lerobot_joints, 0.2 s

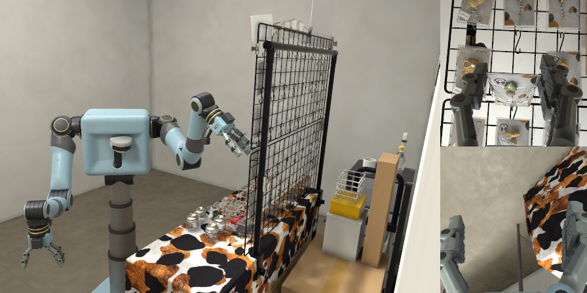R joints 29 0 86 0 -115 0, 512 -241 846, -2 0 -100, 0 100 0, 104. L joints 76 12 75 -22 -102 19, 678 458 1318, 58 53 -62, -69 73 -2, 60. Torso joints 463. Camera 1693 143 1617, -94 21 -26, 21 98 4
{"right_j1.pos": 29.4, "right_j2.pos": -0.1, "right_j3.pos": 86.2, "right_j4.pos": -0.3, "right_j5.pos": -114.9, "right_j6.pos": -0.1, "right_grip.pos": 100, "left_j1.pos": 75.7, "left_j2.pos": 12.1, "left_j3.pos": 75.5, "left_j4.pos": -22.0, "left_j5.pos": -102.2, "left_j6.pos": 19.4, "left_grip.pos": 58, "t1.pos": 462.9}

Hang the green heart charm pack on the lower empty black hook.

{"right_j1.pos": 29.4, "right_j2.pos": -0.1, "right_j3.pos": 86.2, "right_j4.pos": -0.3, "right_j5.pos": -114.9, "right_j6.pos": -0.1, "right_grip.pos": 100, "left_j1.pos": 69.2, "left_j2.pos": 12.1, "left_j3.pos": 81.6, "left_j4.pos": -24.5, "left_j5.pos": -95.1, "left_j6.pos": 20.2, "left_grip.pos": 54, "t1.pos": 462.8}
